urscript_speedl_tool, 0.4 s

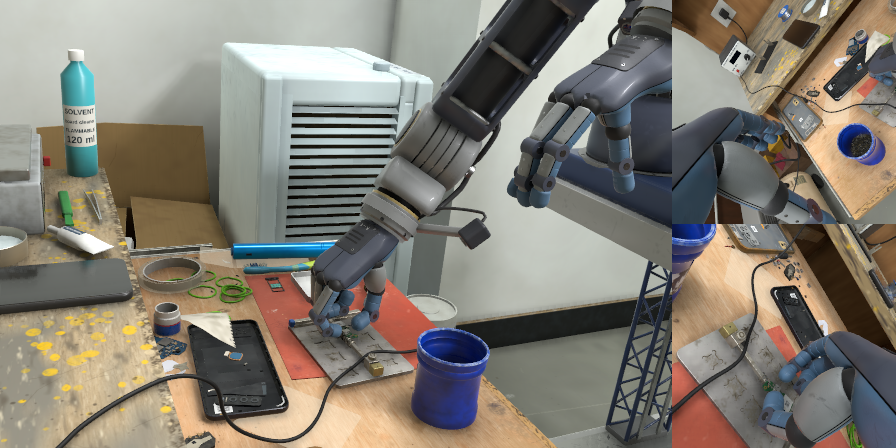R 37 354 622, 0 100 0, -83 0 -56, 6, tips 14 26 90, 15 53 92, 6 36 61, -8 34 54. L 197 141 504, 0 100 0, 93 0 38, 81, tips 13 10 103, 18 -89 104, 3 -89 105, -11 -90 102. Camera 368, 3 35 94, 100 -8 0

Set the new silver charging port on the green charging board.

speedl(in_tool([-0.002, -0.004, -0.098, 0.00, 0.00, 0.00]), a=5) # right
rq_move(236) # right
set_thumb([0.000, 0.000, 0.000]) # right
set_index([0.000, 0.000, 0.000]) # right
set_middle([0.000, 0.000, 0.000]) # right
set_ring([0.000, 0.000, 0.003]) # right
speedl(in_tool([0.000, 0.000, 0.000, 0.00, 0.00, 0.00]), a=5) # left
rq_move(0) # left
set_thumb([0.000, 0.000, 0.000]) # left
set_index([0.000, 0.000, 0.000]) # left
set_middle([0.000, 0.000, 0.000]) # left
set_ring([0.000, 0.000, 0.000]) # left
